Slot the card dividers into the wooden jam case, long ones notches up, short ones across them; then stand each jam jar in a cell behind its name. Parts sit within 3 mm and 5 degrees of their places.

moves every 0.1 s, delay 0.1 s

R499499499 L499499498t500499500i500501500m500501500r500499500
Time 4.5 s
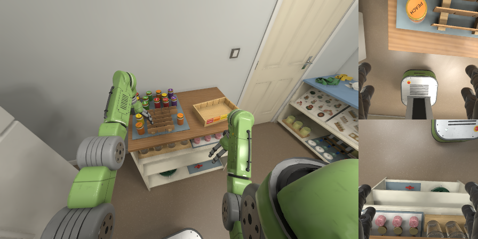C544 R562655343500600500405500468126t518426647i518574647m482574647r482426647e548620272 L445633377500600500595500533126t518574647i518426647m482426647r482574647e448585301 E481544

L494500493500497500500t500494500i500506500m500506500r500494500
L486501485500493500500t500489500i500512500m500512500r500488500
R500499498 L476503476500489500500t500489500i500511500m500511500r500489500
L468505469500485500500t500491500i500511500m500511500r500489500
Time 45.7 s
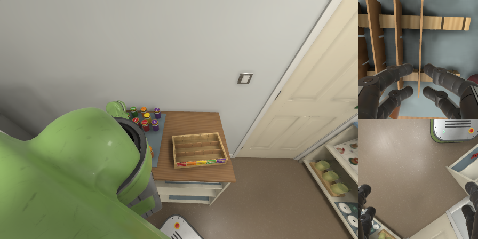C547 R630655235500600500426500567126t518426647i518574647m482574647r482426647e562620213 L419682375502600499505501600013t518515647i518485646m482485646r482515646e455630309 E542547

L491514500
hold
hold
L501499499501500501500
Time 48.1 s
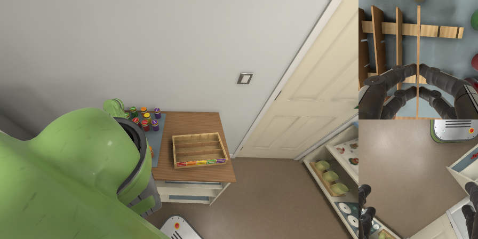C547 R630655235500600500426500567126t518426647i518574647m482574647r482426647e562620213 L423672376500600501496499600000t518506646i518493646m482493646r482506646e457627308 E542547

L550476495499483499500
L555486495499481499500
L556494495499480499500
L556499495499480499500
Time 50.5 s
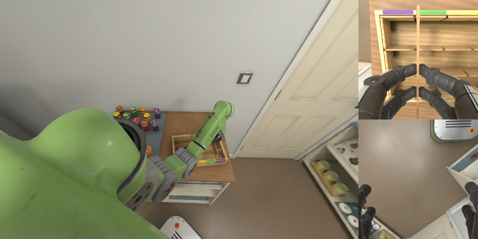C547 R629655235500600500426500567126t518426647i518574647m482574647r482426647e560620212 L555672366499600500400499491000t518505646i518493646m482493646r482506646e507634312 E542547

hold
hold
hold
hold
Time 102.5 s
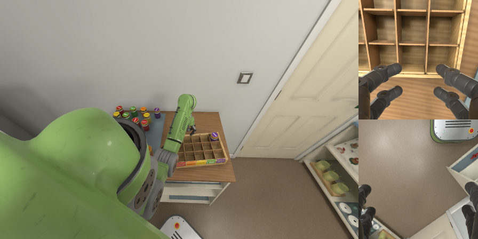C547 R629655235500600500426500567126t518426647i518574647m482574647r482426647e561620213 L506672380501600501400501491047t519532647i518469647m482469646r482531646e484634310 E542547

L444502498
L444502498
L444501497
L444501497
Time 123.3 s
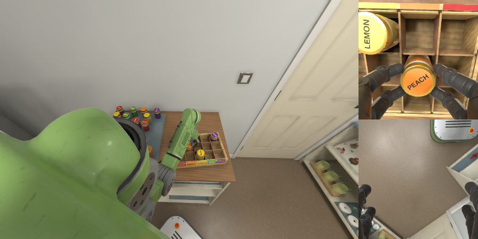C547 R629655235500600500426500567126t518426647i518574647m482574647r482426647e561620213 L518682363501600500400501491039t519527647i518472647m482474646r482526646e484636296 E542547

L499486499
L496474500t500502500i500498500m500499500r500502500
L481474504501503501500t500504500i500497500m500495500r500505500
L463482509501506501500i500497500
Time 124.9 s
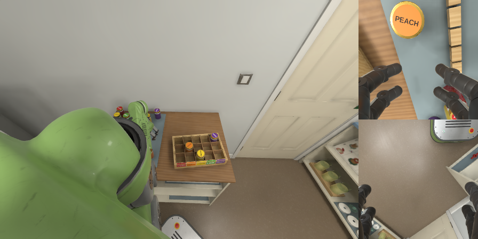C547 R629656235500600500426500567126t518426647i518574647m482574647r482426647e561622212 L450675374505599511405501532046t519531647i518469647m482469646r482531646e468631295 E542547

L490502464504514500500
L513502457504511499500
L522503462502507499500
L520504472501505500500
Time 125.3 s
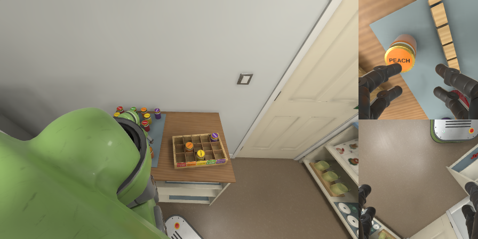C547 R629656235500600500426500567126t518426647i518574647m482574647r482426647e561622213 L451676359508598516412499548046t519531647i518469647m482469646r482531646e472633279 E542547

L512504486
hold
L500501500
L499500500
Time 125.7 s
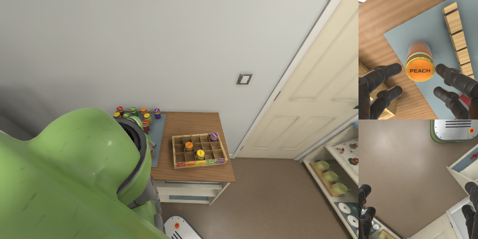C547 R629656235500600500426500567126t518426647i518574647m482574647r482426647e561622213 L454677356508598516413499550046t519531647i518469647m482469646r482531646e473633275 E542547

L499500499e499506502
L498503499e499507503
L498507500500500499500e499505503
L498510500e500502501
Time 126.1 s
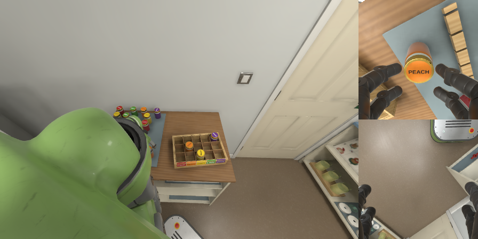C547 R629655235500600500426500567126t518426647i518574647m482574647r482426647e561620213 L453677356509598516413500550046t519531647i518469647m482469646r482531646e473634276 E542547

L499511500t499497500i500503500m500503500r500498500
L499510500t499495500i500505500m500505500r500495500
L500510500t500495500i500505500
L500507499t500495500i500505500m500505500r500495500
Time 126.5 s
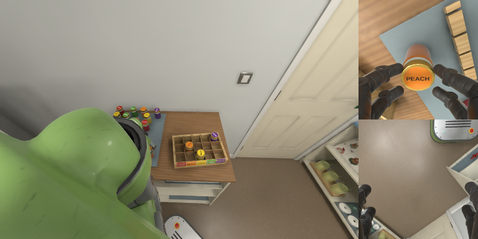C547 R629655235500600500426500567126t518426647i518574647m482574647r482426647e561620213 L453682356509598516413500550039t518527647i518472647m482473646r482528646e473635275 E542547

Lt500499500i500499500m500505500r500495500
L499501499m500505500r500495500
Lm500499500r500495500
Lt500495499i500506499m500505499r500496499
Lt500488497i500516496m500515496r500487496
L500499499t500483494i500525492m500525491r500479492
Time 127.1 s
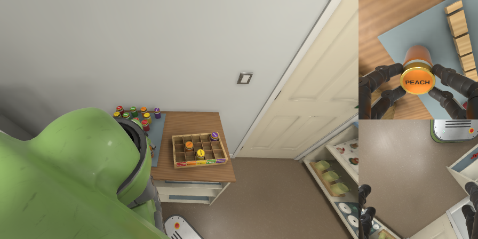C547 R629655235500600500426500567126t518426647i518574647m482574647r482426647e561620213 L453683356509598516413500550036t518525647i518473647m482476647r482522646e473636275 E542547

L500496499i500522493m500522492r500481493
L499485500t500487496i500517495m500517494r500485495
L498472502i500519494m500517494r500484494
L493461509500499500500t500485495i500521493m500520492r500482493
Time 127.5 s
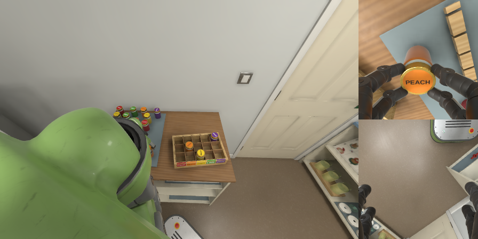C547 R629655235500600500426500567126t518426647i518574647m482574647r482426647e561620213 L453677356509598516413500550035t519525646i518474646m482478646r482521646e473634276 E542547

L487458517499497500500t499483494i500524492m500522491r500479492
L482468530500494500500t499482494i500525491m500523491r500478491
L482483539500491500500
L500490540500487500500
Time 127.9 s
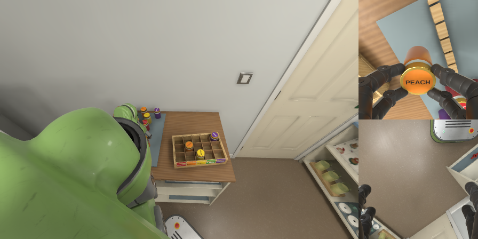C547 R629655235500600500426500567126t518426647i518574647m482574647r482426647e561620213 L447665368508598516409500542034t519524646i518474646m482478646r482521646e468628290 E542547

L524491535500485500500
L542492524501485500500
L551492513501487500500
L554492504501489500500
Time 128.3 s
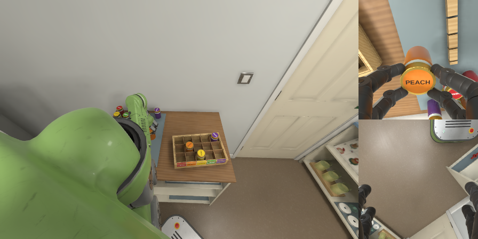C547 R630655235500600500426500567126t518426647i518574647m482574647r482426647e562620212 L462662379504599517403500522034t519524646i518474646m482478646r482521646e470629298 E542547

L554493501501490500500
L553493499500490499500
L553494499500491499500
L553495498500492499500
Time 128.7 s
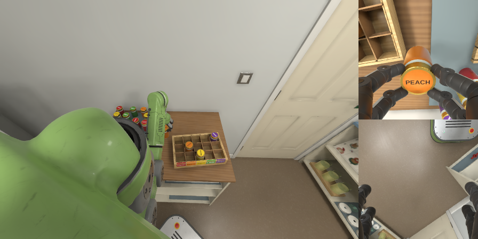C547 R629655235500600500426500567126t518426647i518574647m482574647r482426647e561620213 L484659380501598517400500508034t519524646i518474646m482478646r482521646e476629299 E542547

L553495496500492499500e516498505
L553495495500492499500e517497505
L551495494501493499500e517497507
L543495494501494499500e516498507
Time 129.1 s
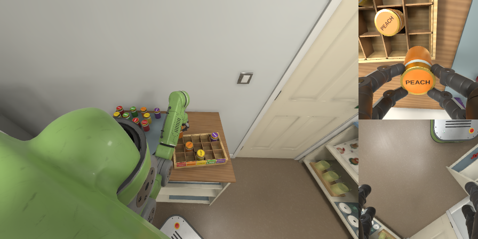C547 R629655235500600500426500567126t518426647i518574647m482574647r482426647e561620213 L507658379499598518400500496034t519524646i518474646m482478646r482521646e484628301 E542547

L532495495500495499500e513498506
L517497497e507498504
Le502499502
hold
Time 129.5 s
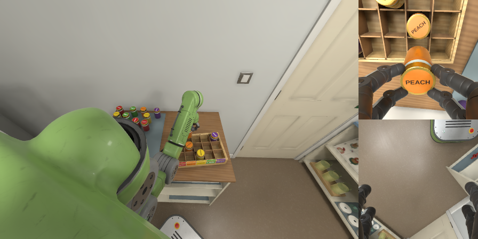C547 R629655235500600500426500567126t518426647i518574647m482574647r482426647e561620213 L516657378499598517400500491034t519524646i518474646m482478646r482521646e487627303 E542547

hold
L499507500499500500500
L499516501498500500500
L499524501
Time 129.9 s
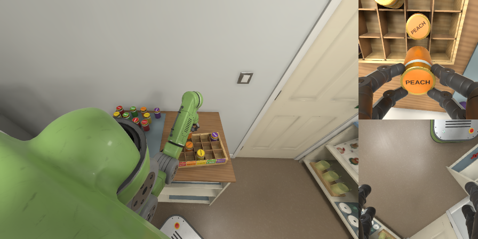C547 R629655235500600500426500567126t518426647i518574647m482574647r482426647e561620213 L516660378499599516400500491034t519524646i518474646m482478646r482521646e487629304 E542547

L499527500
L499526499
L499523498
L499525498
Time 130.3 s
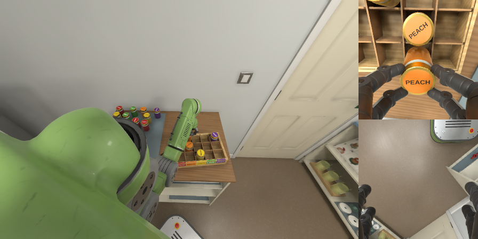C547 R629655235500600500426500567126t518426647i518574647m482574647r482426647e561620212 L516672378499599515400500491034t519524646i518474646m482478646r482521646e486635302 E542547

L500526498
L500521499
L500512499
L499505499
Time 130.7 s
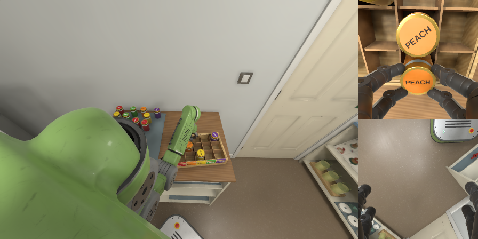C547 R629655235500600500426500567126t518426647i518574647m482574647r482426647e561620213 L516681378499599515400500491034t519524646i518474646m482478646r482521646e485638300 E542547

L499501499t500487496i500519494m500518494r500484495
Lt500495499i500507499m500506499r500494499
Lt500501500i500499500m500499500r500501500
Lt500501500i500499500m500499500r500501500
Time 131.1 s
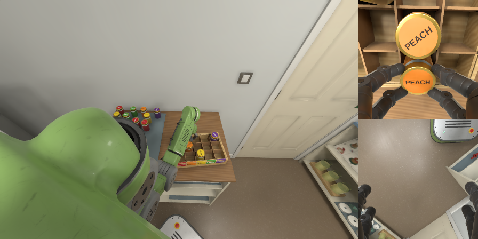C547 R629655235500600500426500567126t518426647i518574647m482574647r482426647e561620213 L516681378499599516400500491038t519526647i518472647m482476647r482523646e485638300 E542547

Lt500502500i500499500m500499500r500501500
Lt500502500i500499500m500499500r500502500
Li500499500
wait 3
L499485499t500499500
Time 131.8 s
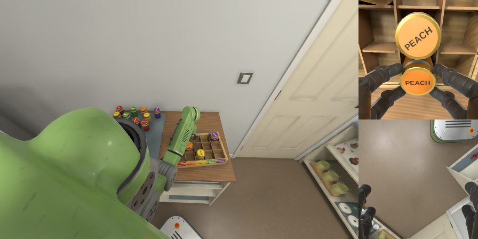C547 R629655235500600500426500567126t518426647i518574647m482574647r482426647e561620213 L516682378499599516400500491041t519528647i518471647m482475647r482525646e485639300 E542547

L496472501t500501500i500498500m500498499r500502500
L482474511500498500500t500503500i500497500m500494500r500506500
L466484521499495500500i500498500
L457491527498493500500
